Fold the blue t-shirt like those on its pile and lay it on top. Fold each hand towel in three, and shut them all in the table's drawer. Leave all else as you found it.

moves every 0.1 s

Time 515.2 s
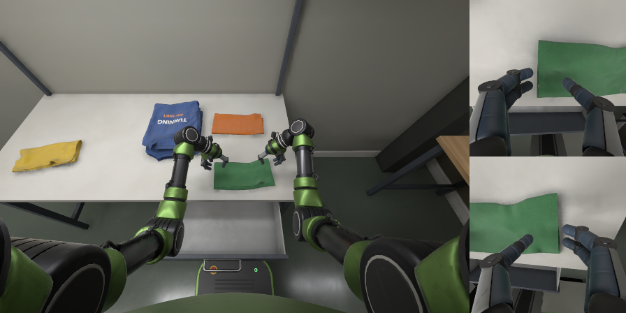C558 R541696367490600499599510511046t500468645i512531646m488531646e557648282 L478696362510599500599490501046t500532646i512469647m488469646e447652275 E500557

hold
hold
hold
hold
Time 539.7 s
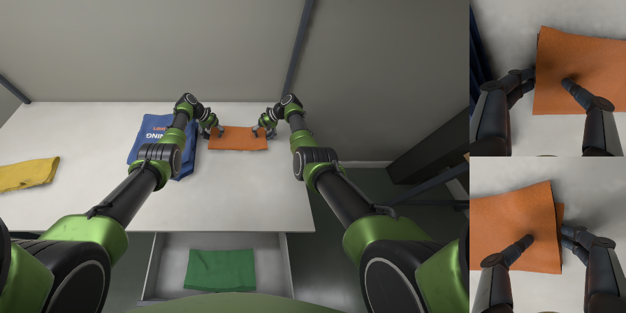C558 R536695406490599504600510498041t500470645i512527646m488527646e556620320 L472695407510599504599490497041t500530645i512472647m488472647e446618322 E500557

R497501498i500495500m500495500 L503501497t500495500i500505500m500505500
R497501498t500505500i500495500m500495500 L503501498t500495500i500505500m500505500
R497501498i500495500m500495500 L503502498t500495500i500505500m500505500
R497501498t500504500i500495500m500495500 L503502498t500495500i500505500m500505500
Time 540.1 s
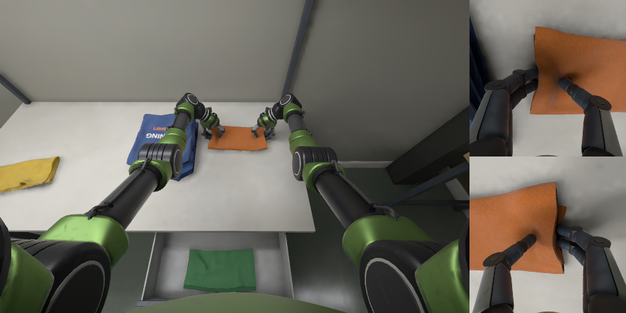C558 R535695406490599504599510498032t500473645i512522647m488522646e556620320 L474695407510599504599490497031t500526645i512477647m488478647e447618322 E500557

R497501498t500504500i500495500m500495500 L503502497t500495500i500505500m500505500
R496501498t500504500i500495500m500495500 Lt500495500i500505500m500505500
R496501498t500504500i500495500m500495500 L502502497t500495500i500506500m500505500
R496502498500500499500t500504500i500495500m500495500 L502502497t500495500i500506500m500505500
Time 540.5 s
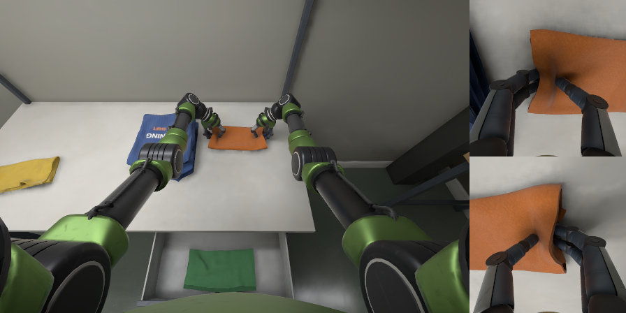C558 R533695406490599504599510498022t500477645i512517647m488517647e555620320 L475695407510599504599490497021t500521645i512483647m488483647e448618322 E500557

R496502498t500504500i500495500m500495500 L503502497t500501500i500506500m500505500
R496502498t500504501i500495500m500495500 L503502497t500501500i500506500m500506500
R496501498t500504501i500494500m500494500 L503502497i500507499m500506499
R496502498t500504500i500494499m500494499 L504502498i500507499m500506499
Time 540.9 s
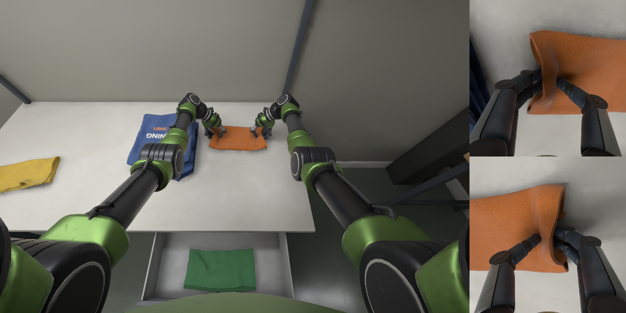C558 R532695407491599504600510498014t500481646i512513647m488513647e555620320 L476695407510599504599490497016t500521645i512488647m488488647e448618322 E500557

R496502498t500505500i500493499m500493499 L504502498i500507499m500506499
R496502498t500503500i500493499m500493499 L504502498i500507499m500506500
R496502497t500501500i500493499m500493499 L504502497i500507499m500506500
Ri500492499m500497499 Li500507499m500507499
